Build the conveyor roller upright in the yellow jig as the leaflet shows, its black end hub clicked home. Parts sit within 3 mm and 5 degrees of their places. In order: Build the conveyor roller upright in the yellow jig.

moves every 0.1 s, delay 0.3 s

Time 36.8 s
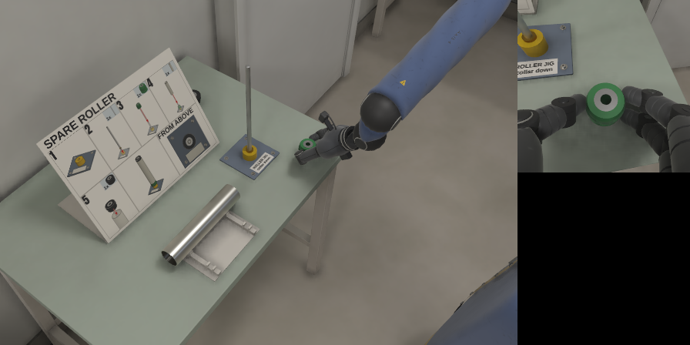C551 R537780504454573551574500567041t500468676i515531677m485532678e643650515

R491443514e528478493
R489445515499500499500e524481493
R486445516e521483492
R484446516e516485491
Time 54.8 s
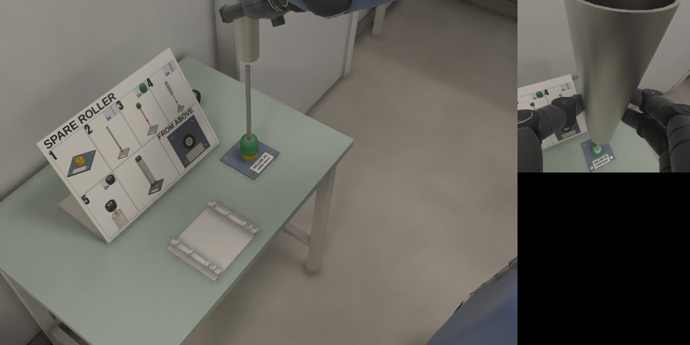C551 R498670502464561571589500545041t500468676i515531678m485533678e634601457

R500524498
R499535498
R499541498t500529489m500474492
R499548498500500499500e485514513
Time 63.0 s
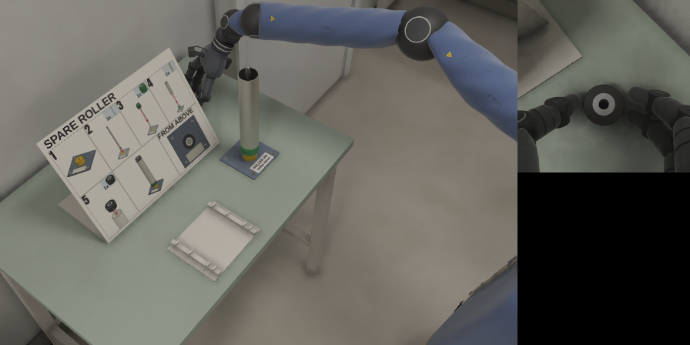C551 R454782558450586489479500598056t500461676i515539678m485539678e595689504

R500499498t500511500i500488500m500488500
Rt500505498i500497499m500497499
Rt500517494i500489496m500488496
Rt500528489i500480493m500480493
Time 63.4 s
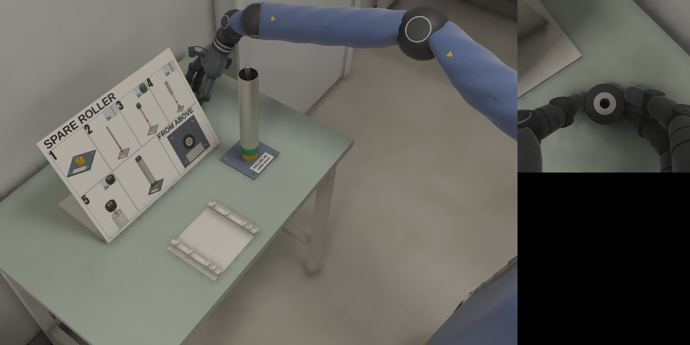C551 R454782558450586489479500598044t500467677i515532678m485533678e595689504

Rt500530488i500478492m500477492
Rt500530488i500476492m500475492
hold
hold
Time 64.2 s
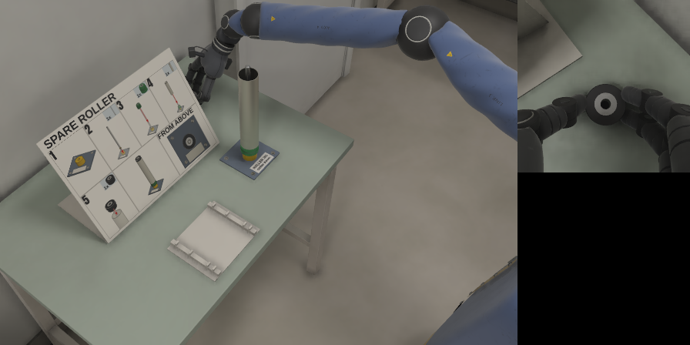C551 R454782558450586489479500598039t500469676i515531678m485532678e595689504

R516448495500501500500
R521449487500502499500
R523450479500502499500
R523451475500503499500e528461500
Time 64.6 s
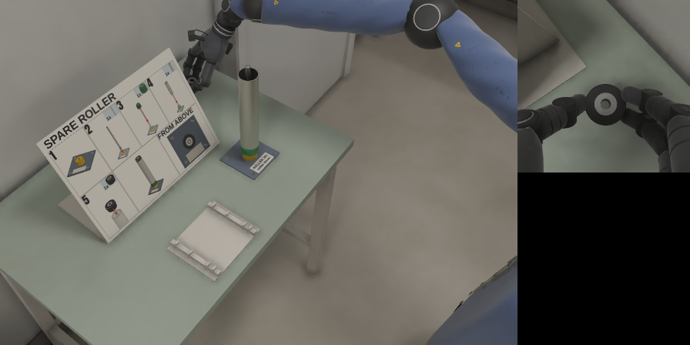C551 R456766558450586490479500598039t500469676i515531678m485532678e599678503

R523455472499503499500
R523456470499503499500
R522458469500502499500
R522457466500502499500
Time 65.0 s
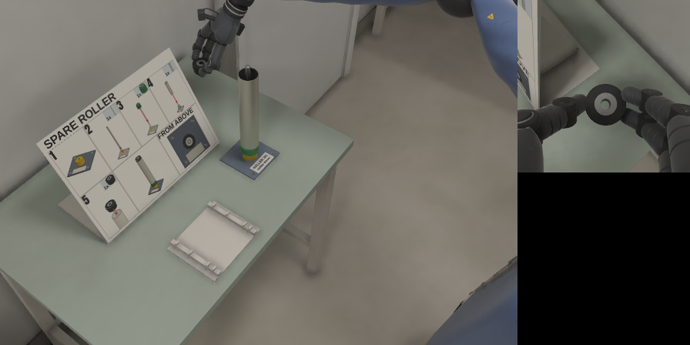C551 R465746551450586492483499599039t500469676i515531678m485532678e612658503

R522458465499502499500
R522459466499503499500
R522460464500503498500
R521460463500502498500
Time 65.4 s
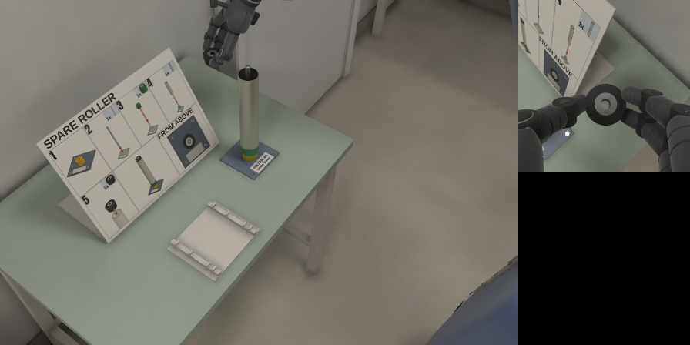C551 R475728539450586494487499599039t500469676i515531678m485532678e626641501

R521461462499502499500
R522463462499502499500
R522465461500502499500
R521469460
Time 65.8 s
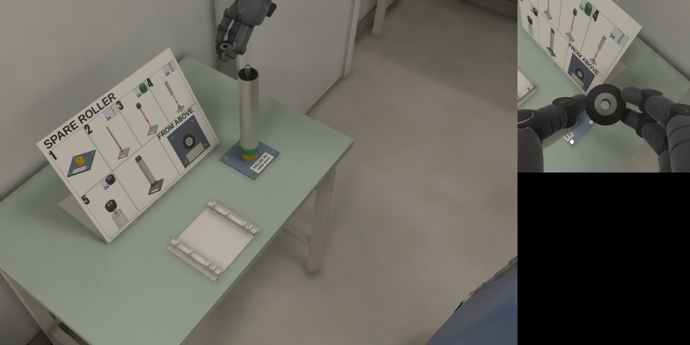C551 R485711524450587497491499600039t500469676i515531678m485532678e638627496

R517484467499501499500
R512499477499500499500
R505505488
hold
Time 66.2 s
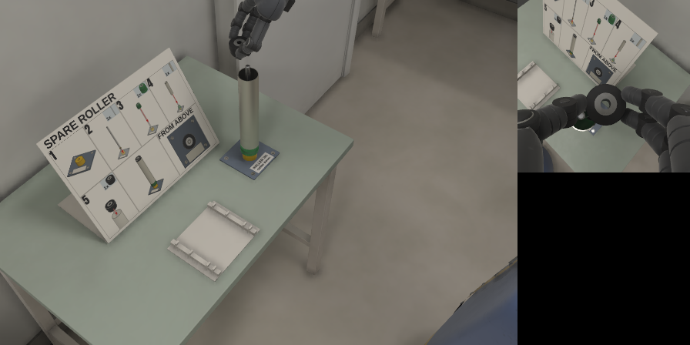C551 R494697509450587498495499600039t500469676i515531678m485532678e650617490

hold
hold
R500502498
R500506498
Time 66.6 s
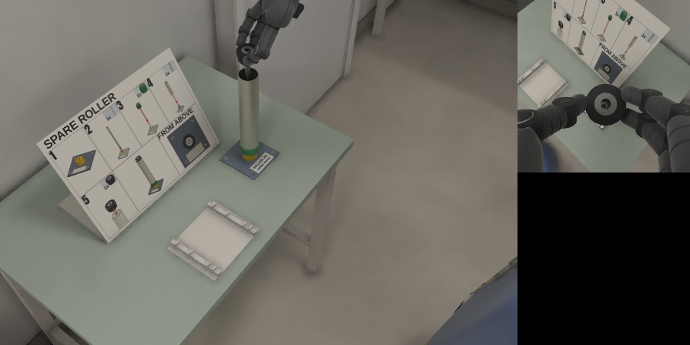C551 R498698503451587498495500600039t500469676i515531678m485532678e653615490

R500507498
R500505498
R500505498
R499505498
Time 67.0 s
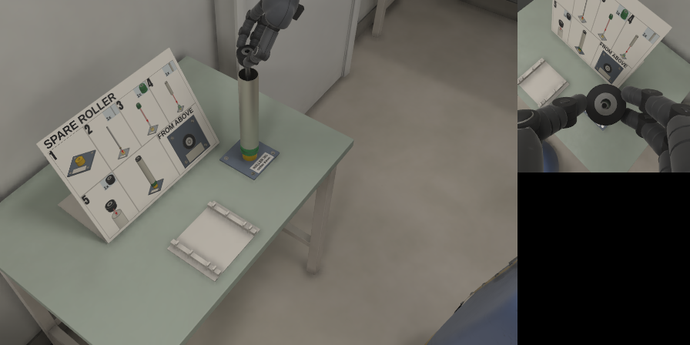C551 R498699503451587498495500600039t500469676i515531678m485532678e653616490

R499505498
R500505498
hold
hold
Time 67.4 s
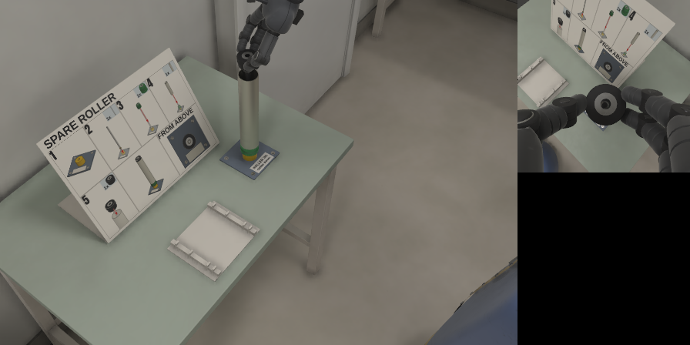C551 R498702502451587498495500600039t500469676i515531678m485532678e653617491

hold
R499505499
R499511499
R500514498
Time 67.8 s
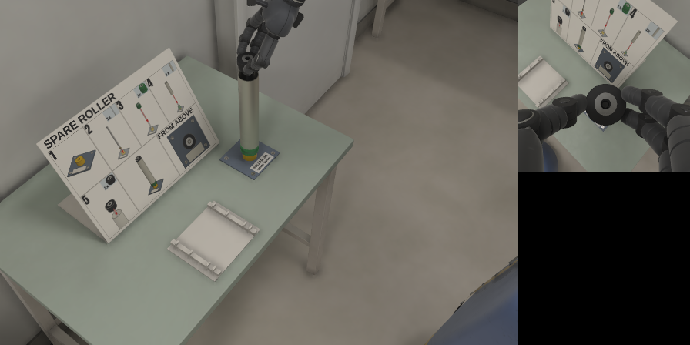C551 R498704502451587498495500600039t500469676i515531678m485532678e653617492

R500512498
R500510498
R500508498
R500508498
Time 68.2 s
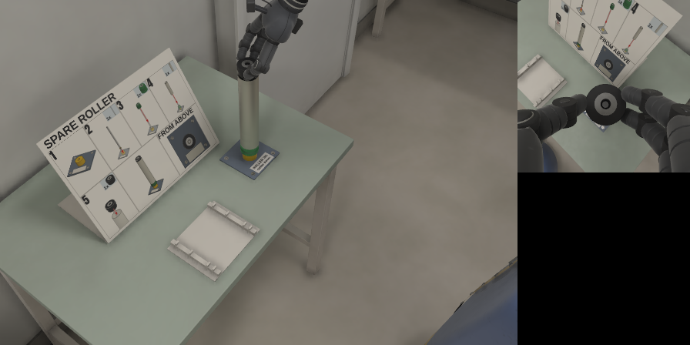C551 R498708502451587497495500600039t500469676i515531678m485532678e652619493

R500508499
R500508499
R500508498
R499508498
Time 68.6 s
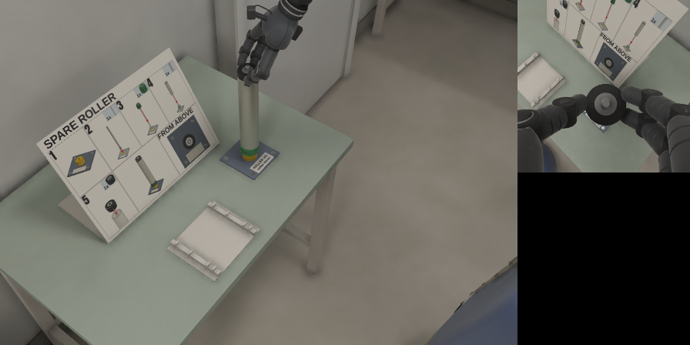C551 R498712502451587498495500600039t500469676i515531678m485531678e652620494

R499507499
R499503499
R499498499
R499495498
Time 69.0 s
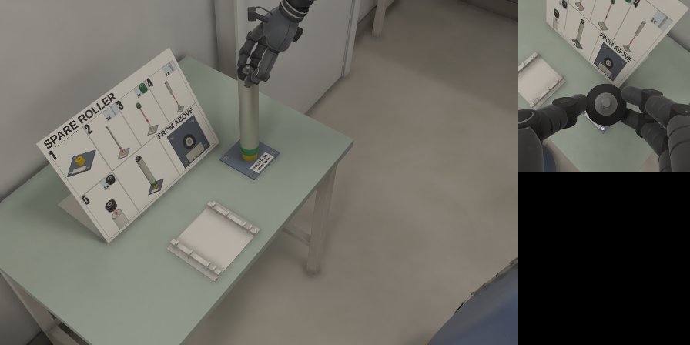C551 R498713502450587498495499600039t500470676i515531678m485531677e652621495

R500492498
R500490498
R500489498
hold
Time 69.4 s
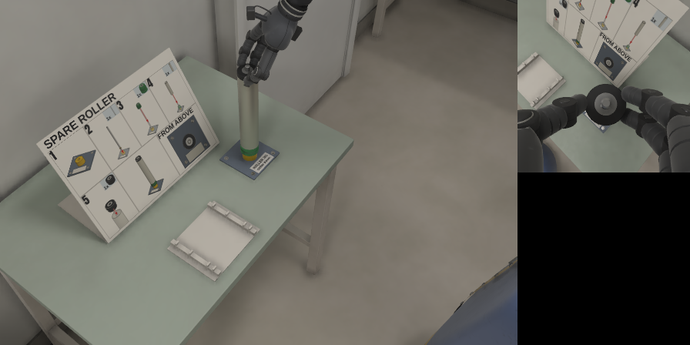C551 R498712502451587498495500600039t500470676i515531678m485531678e651621495

hold
hold
R500499499
R500502498
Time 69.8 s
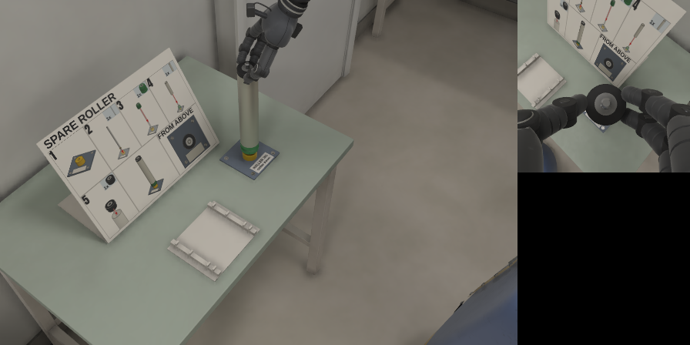C551 R498710502451587498495500600039t500470676i515531678m485531678e652620494

R501503498
R501501499t500522493i500481495m500481495
R500499499t500508498i500493498m500493498
Rt500499500i500501500m500501500
Rt500498500i500502500m500502500
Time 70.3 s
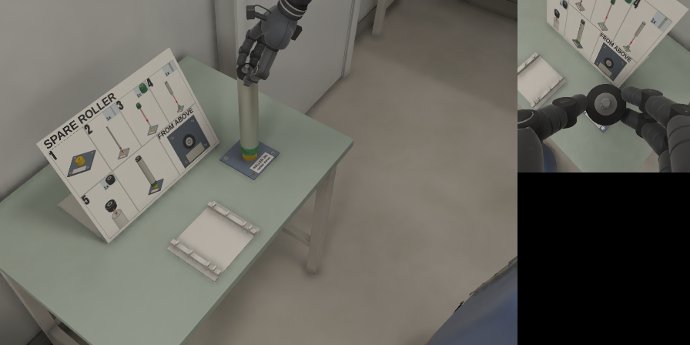C551 R498712502451587498495500600039t500470676i515531678m485531678e652620494

Rt500497500i500503500m500503500
Rt500497500i500504500m500504500
Rt500494500i500506500m500506500
Ri500504500
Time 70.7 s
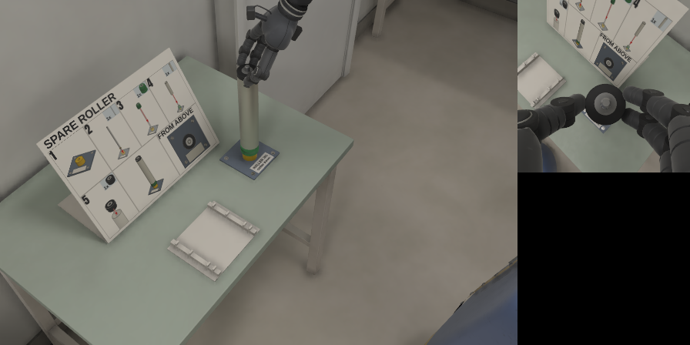C551 R498712502451587498495500600044t500467676i515533678m485534678e652621495

Rm500502500
hold
R501497498t500495500i500505500m500503500
R506488499t500487500i500513500m500512500
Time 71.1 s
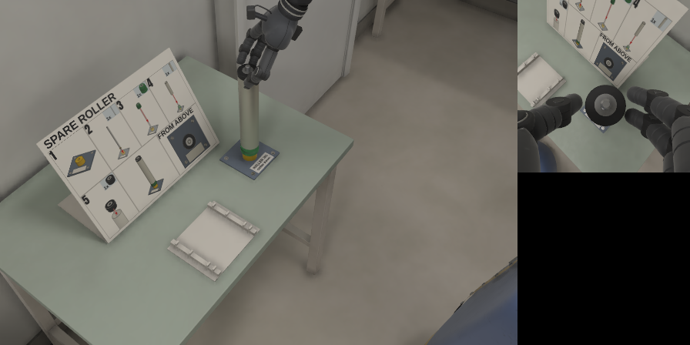C551 R498712502451587498495500600055t500461676i515538678m485539678e652621495

R512478499t500486500i500514500m500514500
R518473499m500511500
R522474499
R530478500e529490496
R539480500
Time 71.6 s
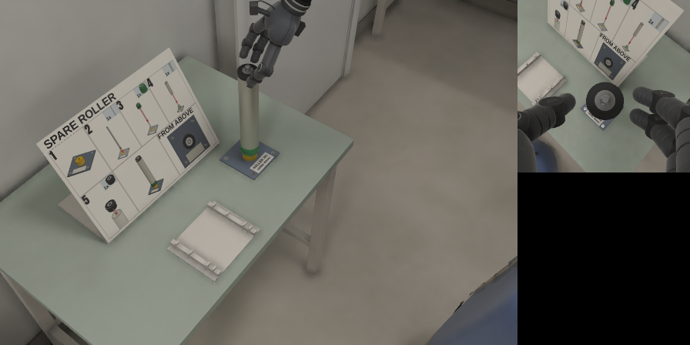C551 R500708503451587498495500600075t500451676i515548678m485548678e655619494

R546482500
R546483501
R540486501
R530489500
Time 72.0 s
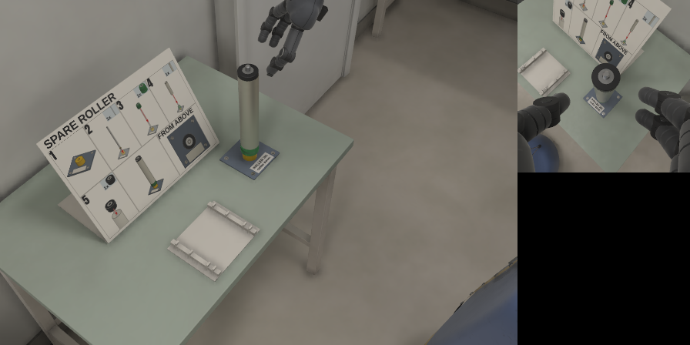C551 R513699503451587498495500600084t500446676i515552678m485553678e668614492

R516493499
hold
hold
R499499498
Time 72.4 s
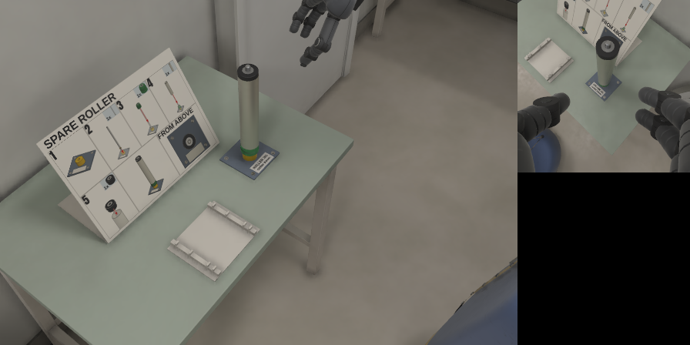C551 R530693504450587498495499600084t500446676i515552678m485553678e685612492

hold
hold
hold
hold
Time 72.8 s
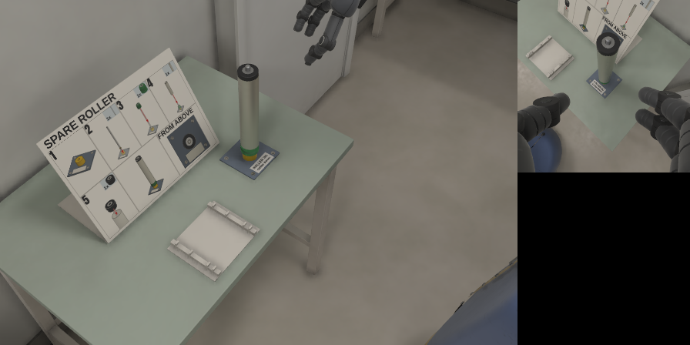C551 R531693504451587498495500600084t500446676i515552678m485553678e686612492

hold
hold
hold
hold
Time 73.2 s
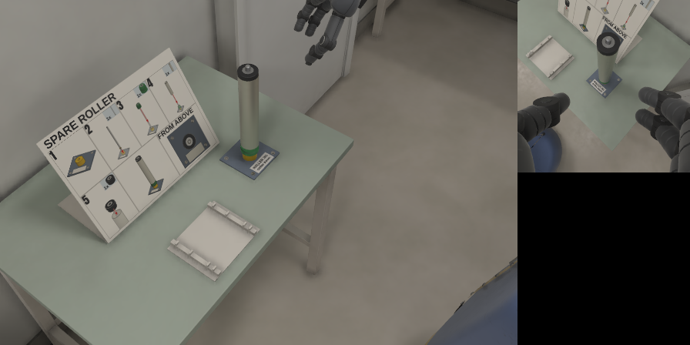C551 R531692504451587498495500600084t500446676i515552678m485553678e686612492

hold
hold
hold
hold
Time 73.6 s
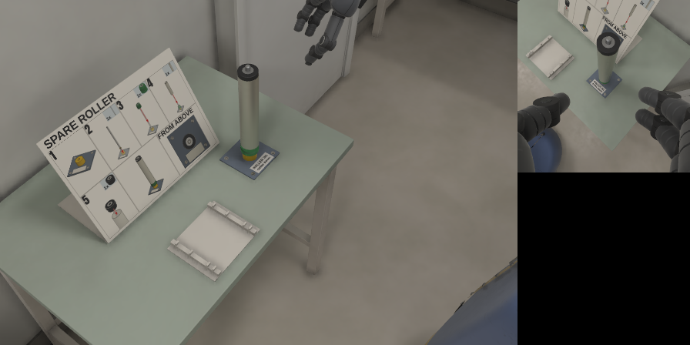C551 R531692504451587498495500600084t500446676i515552678m485553678e686612492

done
